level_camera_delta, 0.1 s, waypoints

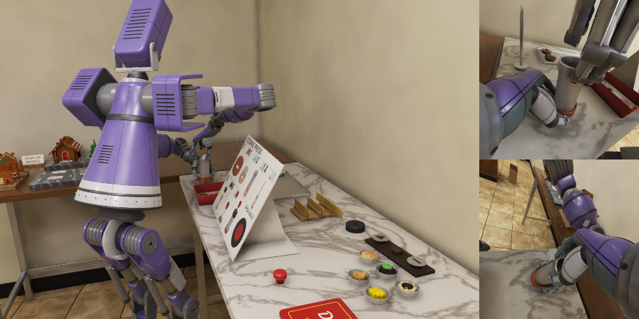R -185 444 1690, -1 100 0, -91 -1 41, 38, tips 19 21 124, 23 71 125, 7 76 125, -10 43 56. L -185 542 1698, 9 65 -76, -99 0 -12, 31, tips 17 -16 124, 14 -80 125, 6 -45 63, -10 -43 56. Base. Camera 559, -1 26 96, 100 4 0

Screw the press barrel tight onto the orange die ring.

R502502500500519499501t497499500i500502500m500496500r500498503 L499502499501500499486t500478496i503523496m500500500r500500500 B500500500
